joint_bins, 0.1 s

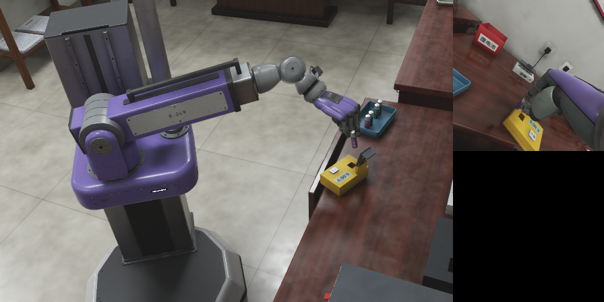R joints -90 98 31 -39 -58 49, 152 641 109, 21 21 -96, 62 72 29, 0, tips 15 38 122, 16 61 122, 7 32 71, -8 28 64, -17 31 56. Torso joints 500. Camera 1146 284 990, -75 2 -66, 13 98 -12

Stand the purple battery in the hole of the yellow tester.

132 127 129 131 126 128 0 128 128 128 128 128 128 128 128 128 128 128 128 128 128 128 128
